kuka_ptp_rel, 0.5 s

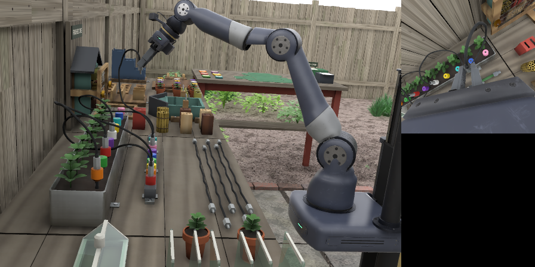R joints 27 38 34 14 72 -11, 670 -256 297, 62 -6 -78, -24 -96 -11, 15. Torso joints 388. Base. Camera 626 1259 472, -11 -96 -26, -99 9 7

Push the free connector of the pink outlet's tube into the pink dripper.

PTP_REL {A1 3.82, A2 10.13, A3 -5.62, A4 4.83, A5 -8.16, A6 -13.19}
GRIP(0.1)
